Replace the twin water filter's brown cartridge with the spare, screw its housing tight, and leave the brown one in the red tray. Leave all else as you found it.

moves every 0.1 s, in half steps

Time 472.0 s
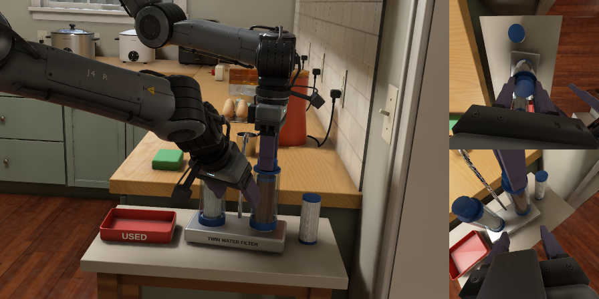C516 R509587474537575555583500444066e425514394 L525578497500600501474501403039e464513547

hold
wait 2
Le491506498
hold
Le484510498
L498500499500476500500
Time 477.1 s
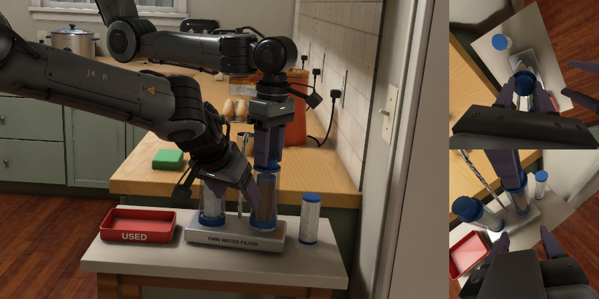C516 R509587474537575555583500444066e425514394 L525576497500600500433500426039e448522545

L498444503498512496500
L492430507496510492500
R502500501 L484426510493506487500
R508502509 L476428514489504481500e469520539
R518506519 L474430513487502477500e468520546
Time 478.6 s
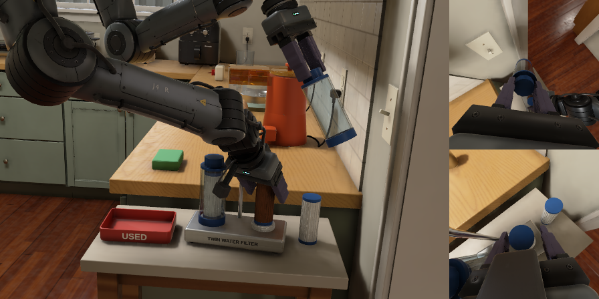C516 R527595499537575555583500444066e442519419 L544530491546584472431515429039e447522546

R503502505 L515486497
hold
hold
hold
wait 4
R497498500500500500467
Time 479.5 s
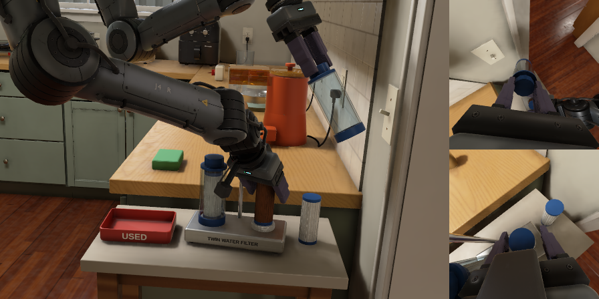C516 R527595500537575555583500444066e443519420 L546528491548583471431515429039e448522545

hold
hold
hold
hold
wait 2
R500496500
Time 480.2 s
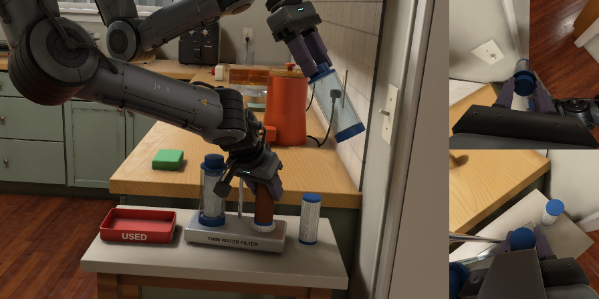C516 R527595500537575555583500444041e443520420 L546528491548583472431515429039e448522545

R500490500500500500490
R500478500
R502464501
R501454498
R497446495
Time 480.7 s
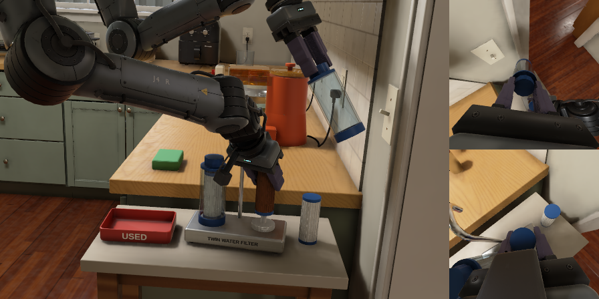C516 R527587500537575555583500444041e442519417 L546528491548583471431515429039e448522545

R482456481501502498500
R468476467
R452488454500504500500
R443490443500506500500e447490438
R435492441500506500500
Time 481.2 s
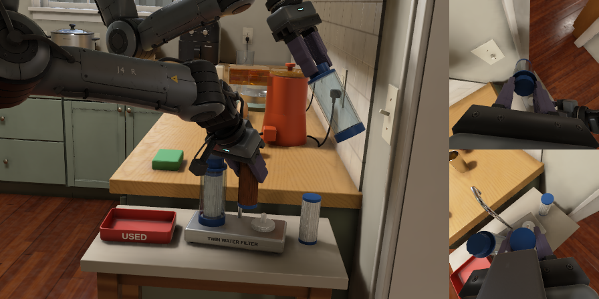C516 R515581488539575553581500441041e432517404 L546528491548583471431515429039e448522545

R430494447500504500500
R427498470502504501500
R423504495502506501500
R418508520500506500500
R415512537500506500500
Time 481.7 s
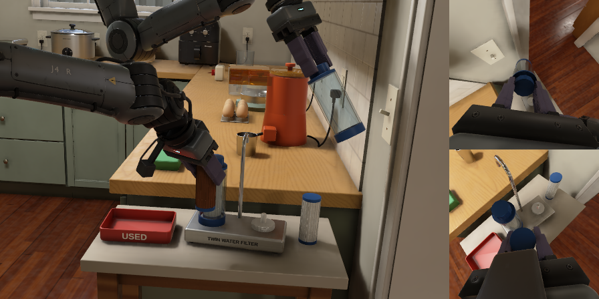C516 R493581486542575551578500437041e414515394 L546528491548583471431515429039e448522545

R413514546500506500500
R413514549500506500500
R416516548500506500500
R419522548500506500500
R427530547500506500500
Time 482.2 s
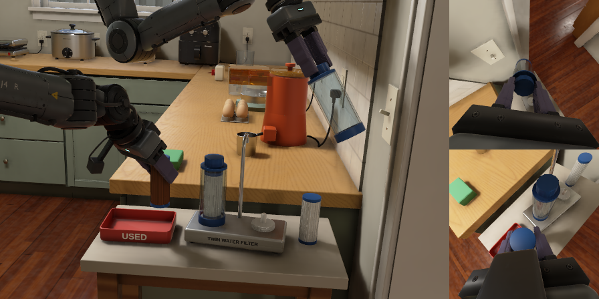C516 R470587499544575549574501432041e399519399 L546528491548583471431515429039e448522545

R438536543500506500500
R454536535
R470532525498502499500
R484522513
R493514505
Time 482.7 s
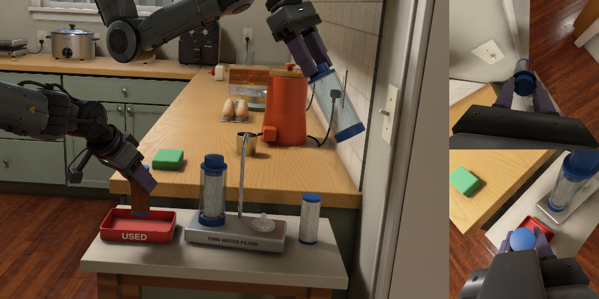C516 R460595506546575547572500431041e392522407 L546528491548583472431515429039e448522545

hold
R502502501
R502500501
hold
hold
R500506500
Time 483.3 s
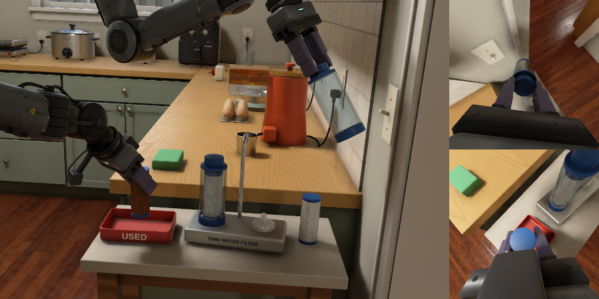C516 R461595506546575547572500431041e392522408 L546528491548583472431515429039e448522545

R498516499
R498528499e508504503
R500536497e509504507
R500532497e505504509
R496526499
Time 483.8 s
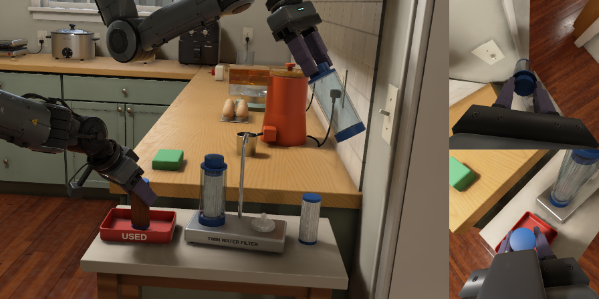C516 R460603506546575547572500431041e393523409 L546528491548583472431515429039e448522545

R497516500
R500508500500500500525
hold
R500502500
hold
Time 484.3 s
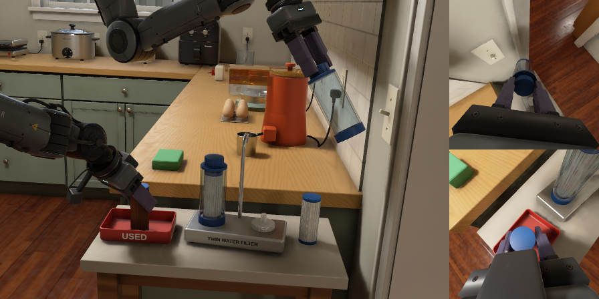C516 R460605506546575547572500431052e393524410 L546528491548583472431515429039e448522545

hold
hold
hold
hold
R495494493
R487488484
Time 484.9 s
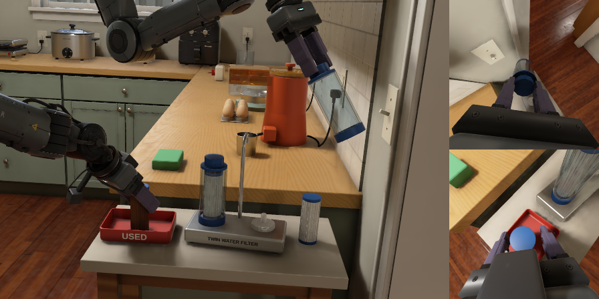C516 R460605505546575547572500431066e393523410 L546528491548583472431515429039e448522545

R474478472
R466468463
R470462451
R483458444501502498500
R513458439501504498500
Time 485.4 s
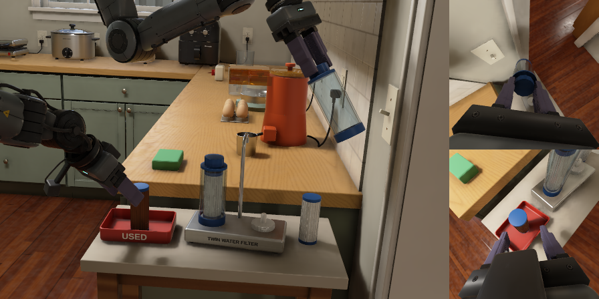C516 R453596494546575547572500430066e387515397 L546528491548583471431515429039e448522545

R539460434500504500500
R562464434500504500500
R574468439500506500500
R583478456502506501500
R592488474503506500500e551504494
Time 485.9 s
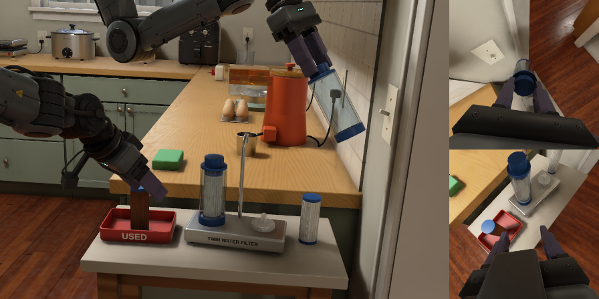C516 R469587478548575545568500427066e395508386 L546528491548583471431515429039e448522545

R601500491501506498500
R606506505500506500500
R607508513500504500500
R607510513500504500500
R607510513500506500500
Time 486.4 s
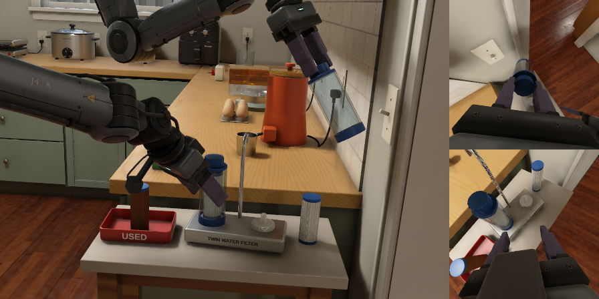C516 R498588478551575543564500423066e411516394 L546528491548583472431515429039e448522545

R606510517500506500500
R605506522500506500500
R601504527500506500500
R592502529500506500500
R579500529
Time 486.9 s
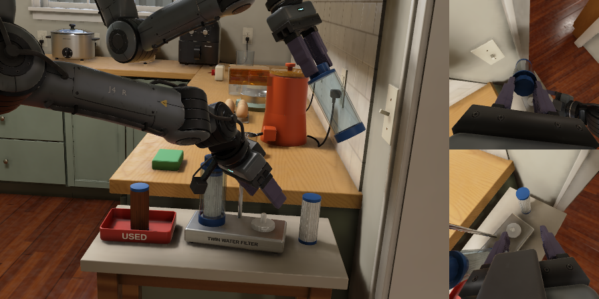C516 R527590485553574540560501420066e430521410 L546528491548583472431515429039e448522545

R555500523498502499500
R534500514498502499500
R513502506
R504500501
hold
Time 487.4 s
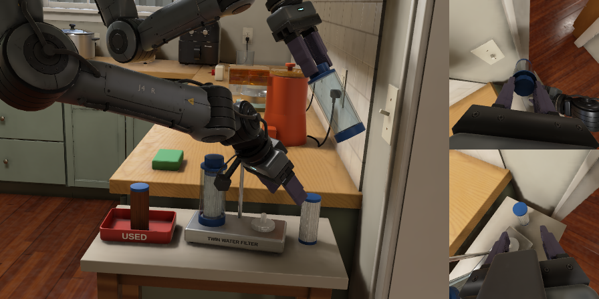C516 R536590488554574539559500419066e437521417 L546528491548583472431515429039e448522545

hold
hold
R505506504
R513514510
R522524520
R532532528
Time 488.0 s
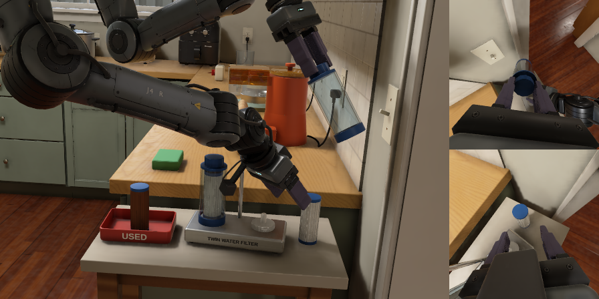C516 R539594491554574539559500419066e440521420 L546528491548583472431515429039e448522545

R536536531
R541536532
R539534531
R535530527
R528524522
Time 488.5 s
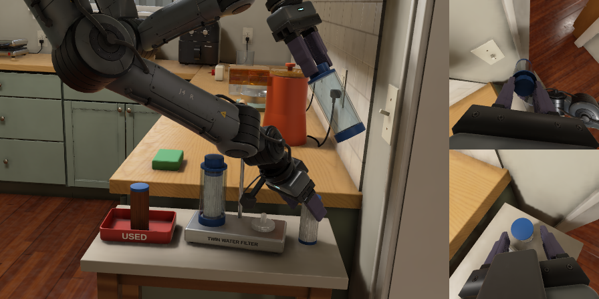C516 R549604499554574539559500419066e451518437 L546528491548583472431515429039e448522545

R523518516
R517512511
R509508507
hold
R502500501
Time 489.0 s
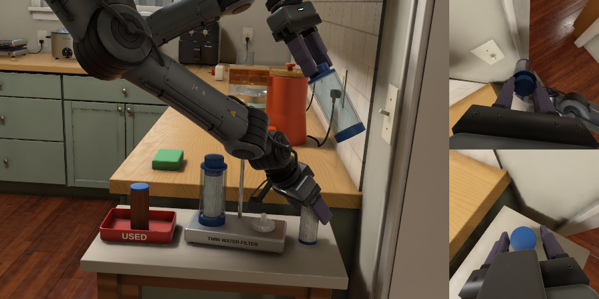C516 R553606502554574539559500419066e457515445 L546528491548583472431515429039e448522545

R501500498500500500467
hold
R500500500
hold
hold
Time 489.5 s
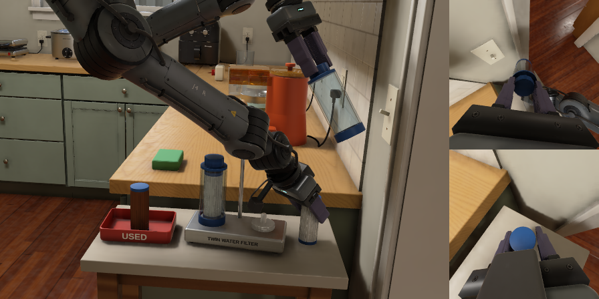C516 R553606502554574539559500419042e457514446 L546528491548583471431515429039e448522545

hold
hold
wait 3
R500490500
R500478500
R497460498500498500500
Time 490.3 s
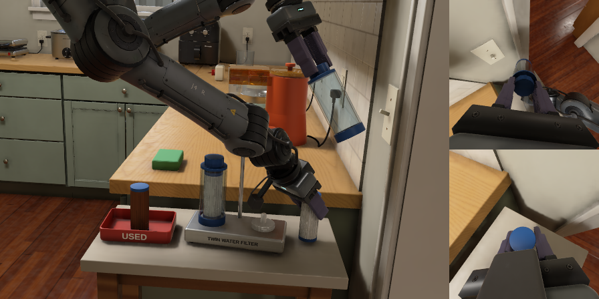C516 R553604502554574539559500419041e456515443 L546528491548583472431515429039e448522545

R488444499500494500500e483508444
R475428496500488500500
R462420496500482500500
R444428494502476501500
R430442495502472501500
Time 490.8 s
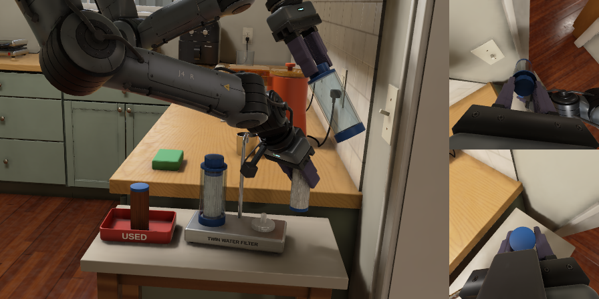C516 R544585501548574546569500428041e449517425 L546528491548583471431515429039e448522545

R426472497500472500500
R430500498500476500500
R444522499502480501500
R464532500502486501500
R483526499
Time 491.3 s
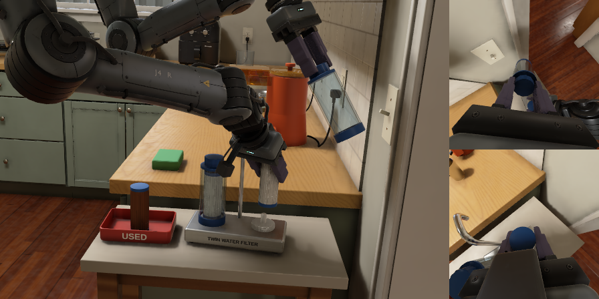C516 R528585500538574555582500443041e443518416 L546528491548583471431515429039e448522545

R493516499500498500500
hold
hold
hold
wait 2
R502502501
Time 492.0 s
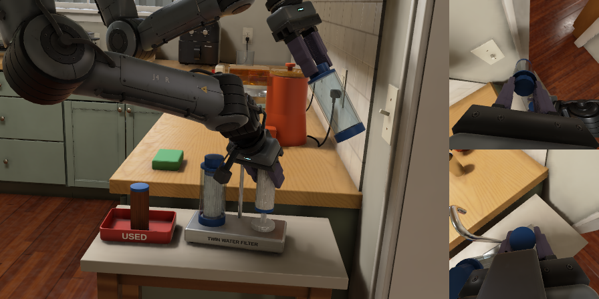C516 R527587500537574555583500444041e442518416 L546528491548583472431515429039e448522545

R503508500
R501510498
R501510498
R500512500
R500512500
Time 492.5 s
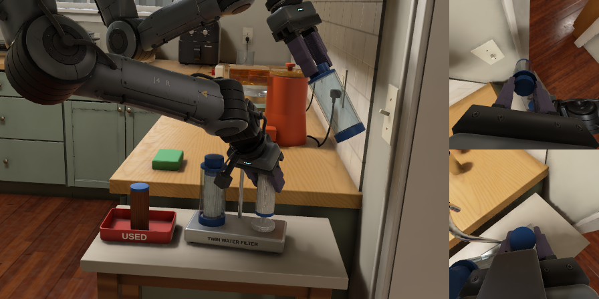C516 R527590500537574555583500444041e443519417 L546528491548583472431515429039e448522545

R500510500
R500512500
R498514499
R500514497
R498518496
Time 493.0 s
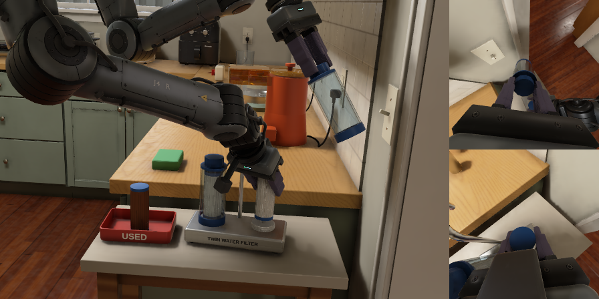C516 R527592500537574556583501444041e443519418 L546528491548583472431515429039e448522545

R498520496
R498520496
R497518495
R497518495
R497516495
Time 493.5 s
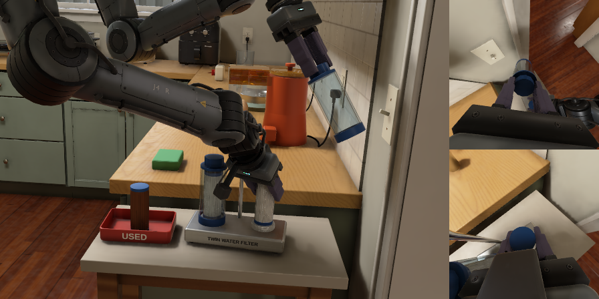C516 R527595500538574556583501444041e442519419 L546528491548583472431515429039e448522545

hold
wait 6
R497510495497500500510
R497504495497500500525
hold
hold
